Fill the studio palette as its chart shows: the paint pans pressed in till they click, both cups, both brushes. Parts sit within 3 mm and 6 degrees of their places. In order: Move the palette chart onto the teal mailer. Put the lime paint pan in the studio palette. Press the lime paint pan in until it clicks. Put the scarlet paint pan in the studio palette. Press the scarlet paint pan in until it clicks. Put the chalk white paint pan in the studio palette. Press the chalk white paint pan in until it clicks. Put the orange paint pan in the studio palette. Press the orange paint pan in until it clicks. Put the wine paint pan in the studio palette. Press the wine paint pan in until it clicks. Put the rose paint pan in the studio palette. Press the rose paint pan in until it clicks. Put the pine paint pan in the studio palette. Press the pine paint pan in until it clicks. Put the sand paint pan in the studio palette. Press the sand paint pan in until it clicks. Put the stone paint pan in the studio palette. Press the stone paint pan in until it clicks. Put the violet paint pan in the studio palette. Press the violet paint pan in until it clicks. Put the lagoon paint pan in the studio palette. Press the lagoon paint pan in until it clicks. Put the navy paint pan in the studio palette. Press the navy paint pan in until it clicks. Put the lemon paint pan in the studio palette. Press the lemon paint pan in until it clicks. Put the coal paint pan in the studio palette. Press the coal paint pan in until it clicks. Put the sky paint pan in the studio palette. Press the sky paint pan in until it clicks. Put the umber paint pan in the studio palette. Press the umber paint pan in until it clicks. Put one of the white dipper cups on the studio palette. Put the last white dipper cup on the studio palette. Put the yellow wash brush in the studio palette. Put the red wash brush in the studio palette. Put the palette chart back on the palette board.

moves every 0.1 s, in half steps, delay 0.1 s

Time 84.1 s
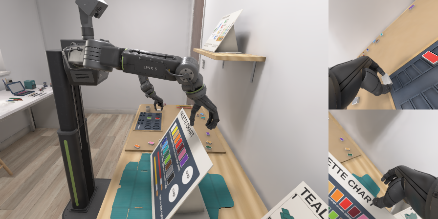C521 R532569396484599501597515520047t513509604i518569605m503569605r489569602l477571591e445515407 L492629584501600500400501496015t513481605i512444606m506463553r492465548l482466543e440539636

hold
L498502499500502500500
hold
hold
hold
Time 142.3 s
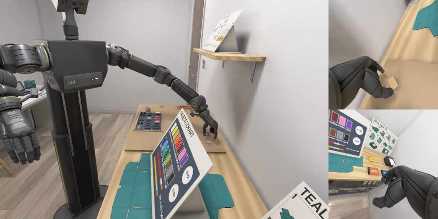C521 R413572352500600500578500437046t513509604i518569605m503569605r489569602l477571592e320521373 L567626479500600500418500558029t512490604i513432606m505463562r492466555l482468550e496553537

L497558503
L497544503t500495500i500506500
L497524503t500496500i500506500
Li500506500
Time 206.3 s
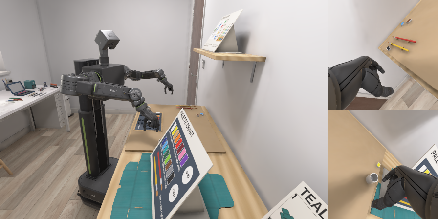C521 R488613468496599489598502478036t513505605i513570605m505537562r492533556l482532550e395553462 L513617660500600500401500516027t513488605i513433605m505464562r492466555l482467550e430588707

R667534487482484499500t500501500i500498500r500501500
R652548489482484499500t500502500i500497500
R616562492486488498500t501510499i501493499m500500498r500500499
R578566494490492497500t500502500i500501500m501500500r500499500
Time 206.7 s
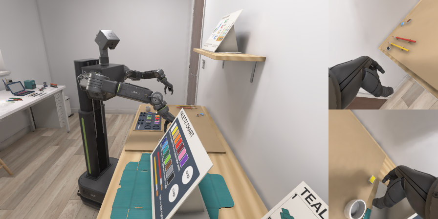C521 R515618465496598480599502487031t513508605i513567605m505537562r492534555l482533550e421555473 L513617660500600500401500516027t513488605i513433605m505464562r492466555l482467550e429588707

R541552494m500500501l500500501
R518530496m500500501r500500501
hold
hold
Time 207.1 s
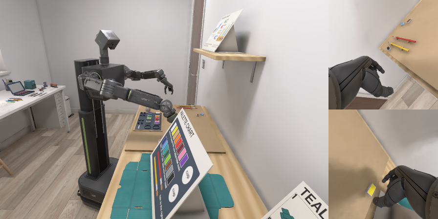C521 R525626465497597476600501490029t513511605i513568605m505537562r492533555l482532550e431563480 L513617660500600500401500516027t513488605i513433605m505464562r492466555l482467550e429588707

hold
hold
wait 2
R497498497
hold
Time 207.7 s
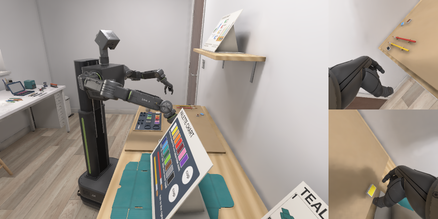C521 R526627465497597476600500490030t513510605i513568605m505537562r492534556l482533550e431564481 L513617660500600500401500516027t513488605i513433605m505464562r492466555l482467550e429588707

R497500497
R497500497
hold
hold
hold
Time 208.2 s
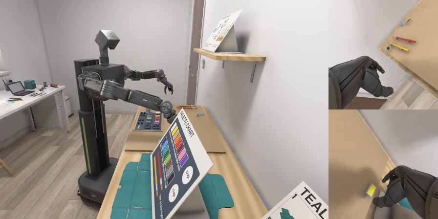C521 R526627464497597476600500490030t513510605i513568605m505537562r492534556l482533550e431564481 L513617660500600500401500516027t513488605i513433605m505464562r492466555l482467550e429588707

R498524501t500504500i500497500
R498548501499500498500t500506500i500495500
R498556501
R498544501t500505500i500495500
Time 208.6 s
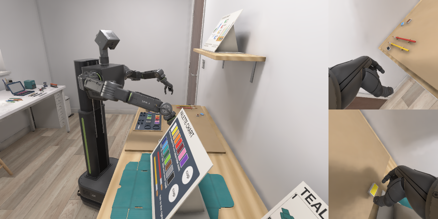C521 R526631464498597475600500490024t513514605i513565605m505537562r492534556l482533550e432565481 L513617660500600500401500516027t513488605i513433605m505464562r492466555l482467550e429588707

R498524499t500504500i500496500
Rt500504500i500496500
R496502499t500504500i500496500
Rt500504500i500496500
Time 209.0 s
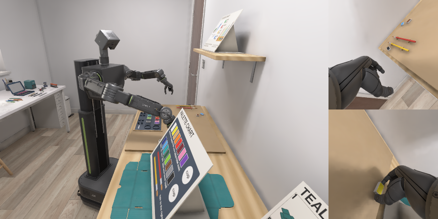C521 R526635464498597475600499490017t513519605i513560605m505537562r492534556l482533550e432568482 L513617660500600500401500516027t513488605i513433605m505464562r492466555l482467550e429588707

Rt500501500i499500500
Rt500506499i500495499m500500499r500500499l501500499
Rt501511497i501490497m500500497r500500497l501500498
R496488499t501513497i502487497e504490501
R494476507t501512497m500500497l501500498
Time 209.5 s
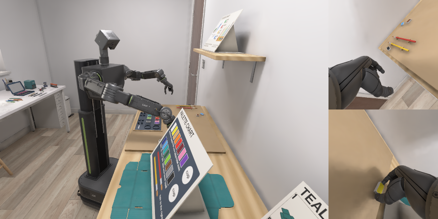C521 R526635464498597475600499490015t513520605i513559605m505537561r492534555l482533550e432569482 L513617660500600500401500516027t513488605i513433605m505464562r492466555l482467550e429588707

R484462545500498500500t501513497i502487497m500500497r500500498l501500498
R467458591500496500500r500500498
R454464633m500500497r500500498l500500498
R445472657500496500500e487444494
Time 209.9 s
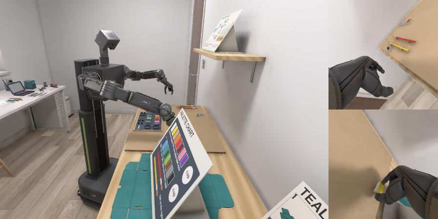C521 R524631469498597475600499491014t513521604i513558605m505537557r492533552l483533547e431563480 L513617660500600500401500516027t513488605i513433605m505464562r492466555l482467550e429588707

R442482669502496501500m500500498r500500498l500500498e495456503
R439488672502494501500m500500498r500500498e510464515
R439492674
R439494674m500501498r500501498l500501499
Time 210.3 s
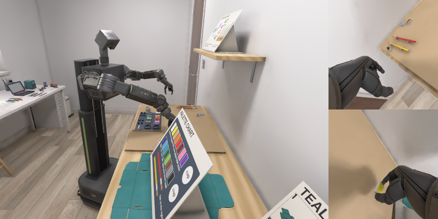C521 R516627494499597475600499493014t513521605i513558605m505537555r492533550l482533545e429555479 L513617660500600500401500516027t513488605i513433605m505464562r492466555l482467550e429588707

R439494674501496502500
R441496675e549488557
R441498675499494502500e556490569
R441500675500494500500r500501499l500501499e561496581
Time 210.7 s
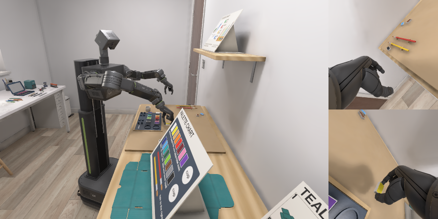C521 R507627521499597475600499495015t513521605i513558605m505538553r492534548l482534544e434553485 L513617660500600500401500516027t513488605i513433605m505464562r492466555l482467550e430588707

R439502674e562500591
R439504672502496501500e563506604
R441504664502496501500e558494615
R446506653r499501499e550484623
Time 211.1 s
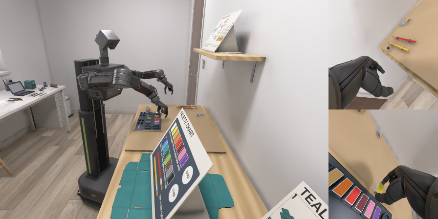C521 R499627549500597475600499498015t513521605i513558605m505538553r492535547l482535543e444552498 L513617660500600500401500516027t513488605i513433605m505464562r492466555l482467550e430588707

R455508631500496500500e540488614
R461512606e531514587
R474514567e520534549
R485514533e512540518
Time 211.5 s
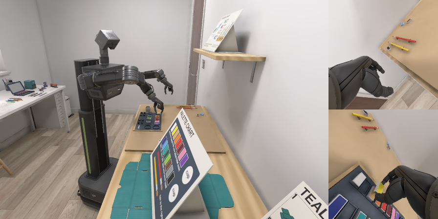C521 R492628571501597474600499500015t513521605i513558605m505538553r491536547l482535543e451551516 L513617660500600500401500516027t513488605i513433605m505464562r492466555l482467550e430588707

R493510511
hold
hold
hold
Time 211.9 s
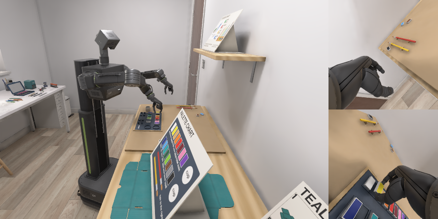C521 R490630575500597475600500500015t513521605i513558605m505538553r491536547l482535543e452556518 L513617660500600500401500516027t513488605i513433605m505464562r492466555l482467550e430588707

hold
hold
R497506495
R497512495502502499500
R497518495
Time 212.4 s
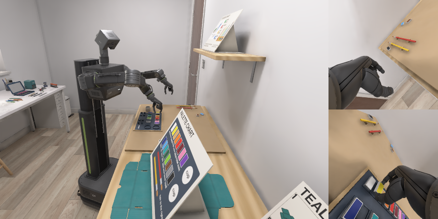C521 R490631575500597475600500500015t513521605i513558605m505538553r491536547l482535543e452556518 L513617660500600500401500516027t513488605i513433605m505464562r492466555l482467550e430588707

R497518495
R501514498
R504508499e502520501
Re501520496
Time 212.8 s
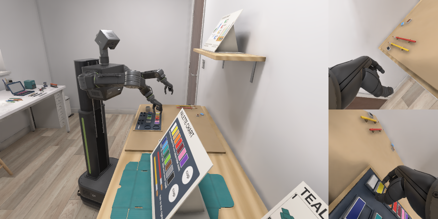C521 R490633575501597476600499499015t513521605i513558605m505538553r491536547l482535543e453558518 L513617660500600500401500516027t513488605i513433605m505464562r492466555l482467550e430588707

hold
R501500498500500500500
hold
R501500498
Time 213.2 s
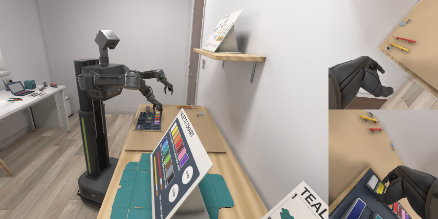C521 R490634575501597476600499499015t512520605i513557605m505538553r491536547l482535543e453560517 L513617660500600500401500516027t513488605i513433605m505464562r492466555l482467550e430588707

hold
Rt502511497i501492498
R499500498t500504499i500497499
R496500499t500499500i500501500
R494500498t500499500i500502500
Rt500499500i500502500
Rt500498500i500502500
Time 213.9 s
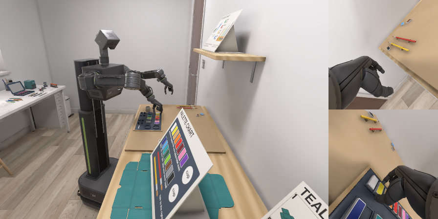C521 R490634575500597476600499499018t512518605i513559605m505538553r491536547l482535543e453560517 L513617660500600500401500516027t513488605i513433605m505464562r492466555l482467550e430588707

Rt500494500i500506500m500500501r500499501l500500501
Rt500493500i500507500m500499505r500498503l501498502
R498496499t500496500m500498506r500499505l500499504
R499482498509502506500m500499506l500499503e496478493
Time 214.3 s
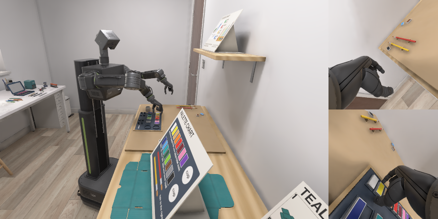C521 R490634575500597476600499499026t512512605i513565605m505537556r491534549l482533544e453560517 L513617660500600500401500516027t513488605i513433605m505464562r492466555l482467550e430588707

R495468497519502515500m500500505r500500502e489462478
R474466495534504528500r500500502l500500501e480468449
R453476496546504537500l501500501e473490424
R453502496539504531500r500500502l501500501
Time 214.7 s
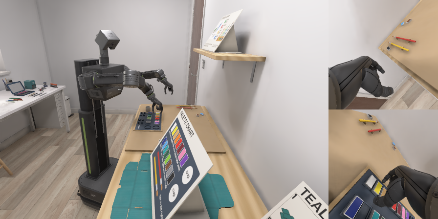C521 R488630575491599486600508498027t512512605i513567605m505536562r491534552l481533547e451556514 L513617660500600500401500516027t513488605i513433605m505464562r492466555l482467550e430588707

R468526496r500500502l501500501
R484530498l500500501
Rr500500502l500500501
R492516498i500498501l500500501
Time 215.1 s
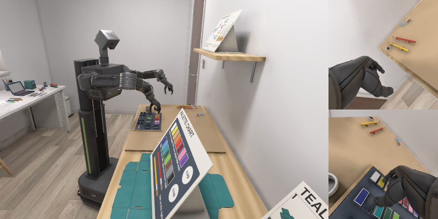C521 R484631575483598500598517499028t512512605i512569604m505537562r491534554l482533549e449558506 L512617660500600500401500516027t513488605i513433605m505464562r492466555l482467550e430588707

R492506498i500497502l500500501
R492504498i501496502
Ri501496502
hold
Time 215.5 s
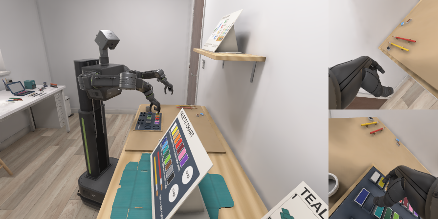C521 R484630575482598501598518499028t512512605i512569605m505537562r491534556l482533550e448558506 L513617660500600500401500516027t513488605i513433605m505464562r492466555l482467550e430588707

Ri501495501
hold
hold
Ri502494500
Ri502493499
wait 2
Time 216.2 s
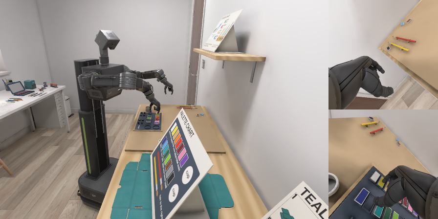C521 R484630575482598500598518499028t512512605i512569606m505537562r491534556l482533550e448558506 L513617660500600500401500516027t513488605i513433605m505464562r492466555l482467550e430588707

R492506498i501492499
R492490498
R492472492i501493499
R486448451501506498500i500499500e472454457
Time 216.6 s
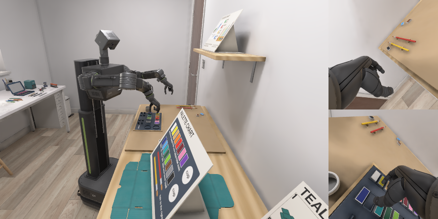C521 R483630575481598500598519499025t512512605i513562605m505537562r491534556l482533550e448558505 L513617660500600500401500516027t513488605i513433605m505464562r492466555l482467550e430588707

R476436404500512494500i499504501e445426425
R465438360501516490500i499505501e417426393
R457446335499518489500e393444374
R454456324498518491500i500502500e374468367
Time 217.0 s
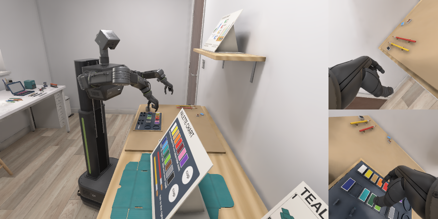C521 R480621561485599502599516493026t512512605i513565606m505537562r491534556l482533550e442549496 L513617660500600500401500516027t513488605i513433605m505464562r492466555l482467550e430588707

R453464320498516493500e357484370
R454468318498516493500e342504379
R454470318498516493500e327522387
R452472317498516491500e318534406
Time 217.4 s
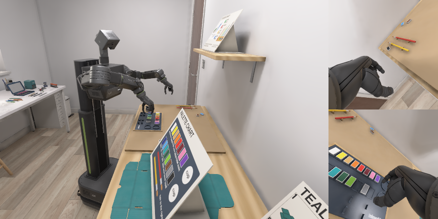C521 R473615533490599502598511484027t512512605i513566606m505537562r491534556l482533550e420545475 L513617660500600500401500516027t513488605i513433605m505464562r492466555l482467550e430588707

R452472317496514491500e315544426
R452476315496516493500e316548444
R452476317496516493500e327554466
R454478324496516493500
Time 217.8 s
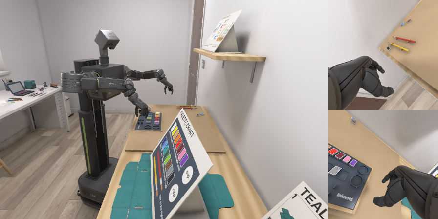C521 R467611504495600502597506476027t512512605i513566606m505537562r491534556l482533550e392551462 L513617660500600500401500516027t513488605i513433605m505464562r492466555l482467550e430588707

R456480333496516493500
R462484355496514493500
R468488380
R478492422497506497500
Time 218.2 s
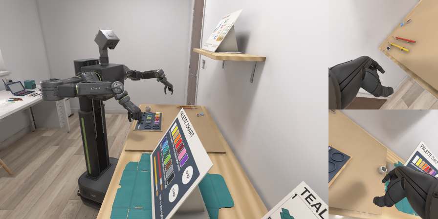C521 R461607479499600502595501469027t512512605i513566606m505537562r491534556l482533550e369560460 L512617660500600500401500516027t513488605i513433605m505464562r492466555l482467550e430588707

hold
R494498484
hold
hold
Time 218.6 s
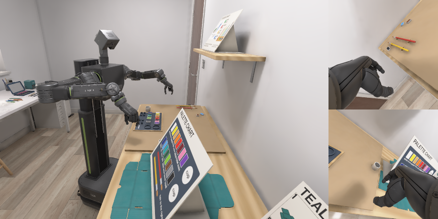C521 R459607472500600501594500467027t512512605i513566606m505537562r491534556l482533550e363563461 L513617660500600500401500516027t513488605i513433605m505464562r492466555l482467550e430588707

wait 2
L499500498
L501502496498500501500
L503506490496500501500e509504496
L506510485493502502500e510516494
L510514478489502503500e517520490
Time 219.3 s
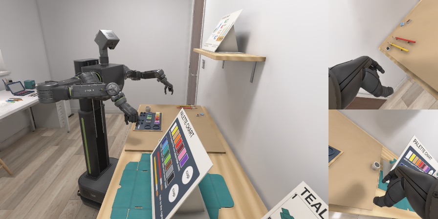C521 R459607472500600500594500467027t512512605i513566606m505537562r491534556l482533550e363563461 L513617659499600499401500516027t513488605i513433605m505464562r492466555l482467550e430588707

L514518471486504505500e522522487
L518520463484504506500e529522485
L520522456484506506500e534524482
L523524446481506507500e539526479
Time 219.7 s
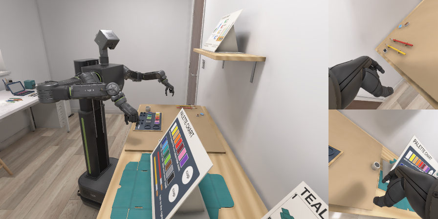C521 R459607472500600500594500467027t512512605i513566606m505537562r491534556l482533550e363563461 L515620655497600493402498518027t513488605i513433605m505464562r492466555l482467550e433591706

L527524439481508507500e546526475
L529522429480510507500e553524471
L533520424481512507500e558520468
L534516418481514507500e563514465
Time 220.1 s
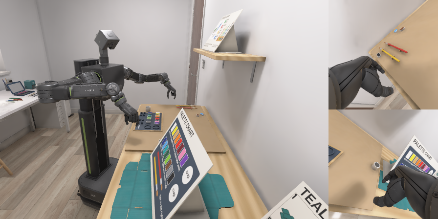C521 R459607472500600500594500467027t512512605i513566606m505537562r491534556l482533550e363563461 L519624645492598484403496522027t513488605i513433605m505464562r492466555l482467550e440594702

L537512415484514506500e568508462
L537506415486514505500e571500461
L539502415491514504500e572490461
L540496420495514503500e575478460
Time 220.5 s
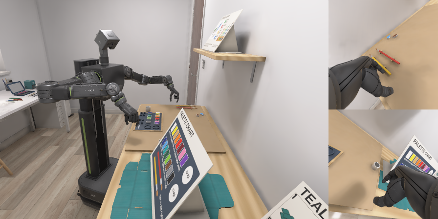C521 R459607472500600500594500467027t512512605i513566606m505537562r491534556l482533550e363563461 L525627632486596476405493530027t513488605i513433605m505464562r492466555l482467550e451596696

L542492428498514501500e574464462
L543486439502512501500e570456463
L546482452505510497500e565448466
L549476465509506496500e561440467
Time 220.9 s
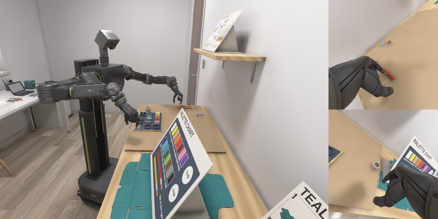C521 R459607472500600500594500467027t512512605i513566606m505537562r491534556l482533550e363563461 L531626620482595476407492537027t513488605i513433605m505464562r492466555l482467550e462592690

L553470481512504495500e553434471
L555464496512500493500e544428476
L557460511515496492500e537426479
L558456524515492490500e527424484
